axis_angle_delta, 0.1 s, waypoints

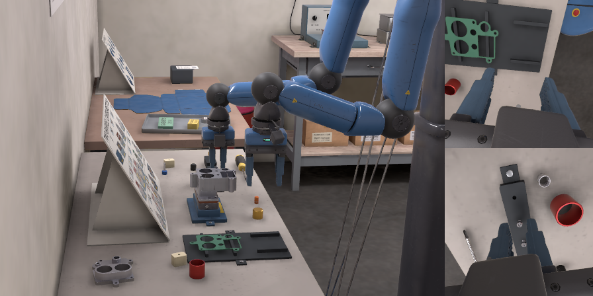R 467 -244 56, 0 0 -100, 100 0 0, 21. L 419 216 178, 0 0 -100, -100 9 0, 60. Base. Camera 749 1764 746, -14 -94 -30, -99 14 2

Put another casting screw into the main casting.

right position: -0.1 0.0 -1.8; rotation: 0.98 0.20 0.06 0.4
left position: 0.0 0.0 0.0
base: 0.0 -0.1 0.0
